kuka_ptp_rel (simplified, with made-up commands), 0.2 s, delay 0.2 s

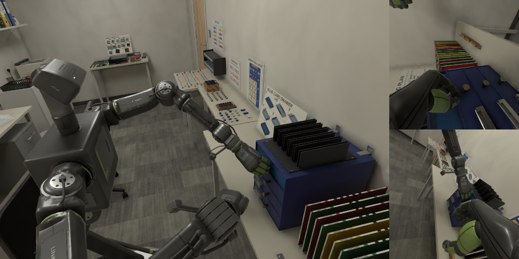R joints 74 77 -62 103 117 -64 -39, 450 -296 296, 8 16 -98, 49 85 18, 55, tips 15 12 124, 21 82 126, 4 82 126, -13 82 122, -28 84 109. L joints 103 6 -130 68 85 -5 -25, 670 -59 211, 74 -1 -67, 1 100 0, 0, tips 15 -44 124, 21 -54 125, 4 -50 125, -11 -46 118, -24 -50 108. Torso joints 445. Base. Camera 343 -702 834, 10 86 -50, 98 -17 -10

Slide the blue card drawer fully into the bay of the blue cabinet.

R: PTP_REL {A1 0.03, A2 0.26, A3 0.05, A4 0.43, A5 0.01, A6 0.10, A7 0.17}
R: GRIP(55.0)
L: PTP_REL {A1 -2.10, A2 5.94, A3 8.43, A4 6.99, A5 -21.16, A6 -6.55, A7 13.71}
L: GRIP(2.0)
L: SET_thumb({thumb_x -0.9, thumb_y 11.8, thumb_z 1.9})
L: SET_index({index_x 0.6, index_y -8.1, index_z 1.8})
L: SET_middle({middle_x -0.4, middle_y -10.1, middle_z 1.0})
L: SET_ring({ring_x 0.3, ring_y -7.7, ring_z 0.6})
L: SET_little({little_x -1.6, little_y -7.7, little_z 0.8})
SET_base({forward 0.3, left 0.1, turn_left 0.01})
